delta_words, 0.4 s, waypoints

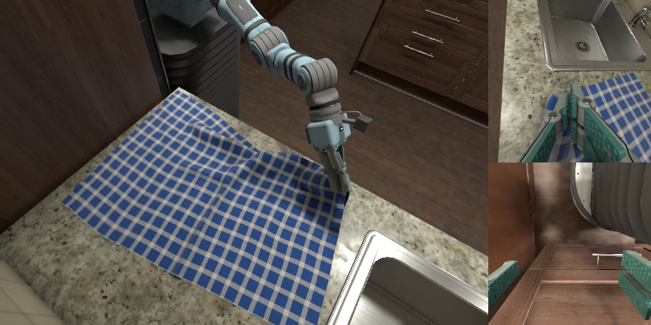R -544 879 1010, 0 100 0, 82 0 -57, 120. L 230 514 275, 32 68 -66, -69 -32 -65, 2. Camera 1527, 3 85 53, 100 -3 0

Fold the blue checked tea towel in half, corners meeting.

R right 0 tipaway 0 L left 9 up 20 near 3 tipaway 0 close 2
